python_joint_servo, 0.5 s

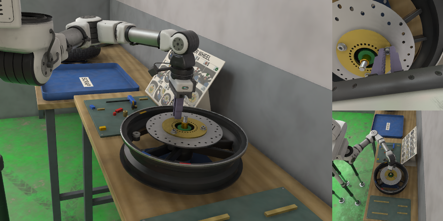R joints -61 93 85 120 85 93 133, 660 8 139, 0 0 -100, 20 98 0, 11. Torso joints 647. Base. Camera 249 -801 541, 38 83 -40, 92 -38 8
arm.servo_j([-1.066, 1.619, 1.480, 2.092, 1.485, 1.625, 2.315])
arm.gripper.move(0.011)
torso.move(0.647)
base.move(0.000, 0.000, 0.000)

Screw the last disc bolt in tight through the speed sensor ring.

arm.servo_j([-1.061, 1.592, 1.471, 2.088, 1.502, 1.648, 2.804])
arm.gripper.move(0.021)
torso.move(0.649)
